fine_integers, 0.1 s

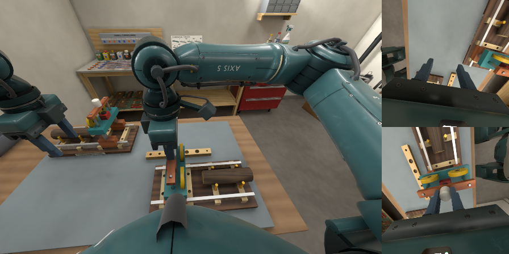R 318 23 246, 0 0 -100, -100 2 0, 24. L 378 319 240, 0 0 -100, 100 -1 0, 58. Base. Camera 112 -8 511, 73 -7 -67, -10 -100 0
31846,2347,24585,21957,-22454,25,2447,37751,31939,24040,-22343,-22083,60,5787,0,0,0

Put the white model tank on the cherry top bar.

31846,2347,24085,21956,-22455,23,1546,37756,31941,24037,-22356,-22087,53,5787,-7,2,-1
